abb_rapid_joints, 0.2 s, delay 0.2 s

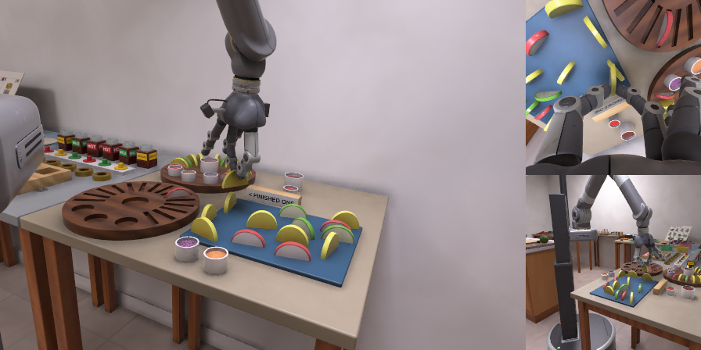R joints 58 37 1 106 -2 41 -86, 381 -440 118, 11 2 -99, 97 20 11, 5, tips 0 -16 176, 30 114 166, 0 13 178, -30 114 166. Torso joints 870. Base. Camera -326 -196 333, 88 -38 -29, -38 -92 7
MoveAbsJ [57.7,36.6,1.2,106.1,-2.0,40.6,-85.9], vmax, fine, tool0;
g_MoveTo 5.0;
Set_thumb [0.0,-15.7,175.8];
Set_index [30.3,114.4,165.6];
Set_middle [0.0,12.6,178.4];
Set_ring [-30.3,114.4,165.6];
Set_torso [869.6];
Set_base [0.0,0.0,0.0];

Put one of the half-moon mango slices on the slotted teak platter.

MoveAbsJ [42.3,32.7,-3.3,115.6,4.2,32.3,-59.9], vmax, fine, tool0;
g_MoveTo 0.0;
Set_thumb [0.0,-13.4,175.2];
Set_index [30.3,114.2,165.7];
Set_middle [0.0,7.9,176.8];
Set_ring [-30.3,114.2,165.7];
